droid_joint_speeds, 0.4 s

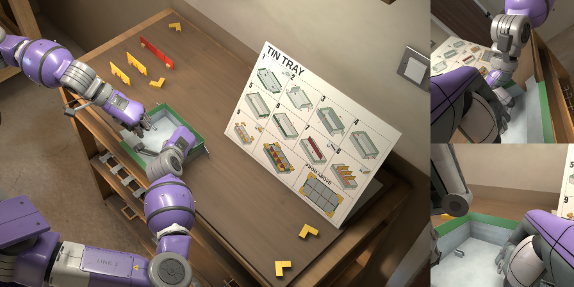R joints 96 50 -77 110 -141 35 -102, 581 -49 27, 13 58 -81, 97 10 23, 0, tips 21 44 80, 17 49 123, 6 44 74, -10 40 66. L joints 119 42 -84 117 71 -47 11, 501 -19 102, 24 -13 -96, -35 91 -21, 0, tips 21 -44 80, 18 -48 125, 6 -44 74, -10 -40 66. Torso joints 329. Base. Camera 96 -785 1184, 39 45 -80, 74 -67 -1

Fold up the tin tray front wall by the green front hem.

[0.00, 0.00, 0.00, 0.00, 0.00, 0.00, 0.00, 1.00, 0.000, 0.000, 0.000, 0.003, -0.018, -0.003, 0.000, 0.000, 0.000, 0.000, 0.000, 0.000, -0.12, 0.08, -0.06, 0.35, -0.10, 0.27, -0.47, 1.00, 0.000, 0.000, 0.000, 0.000, 0.000, 0.000, 0.000, 0.000, 0.000, 0.000, 0.000, 0.000, 0.002, 0.000, 0.000, 0.000]
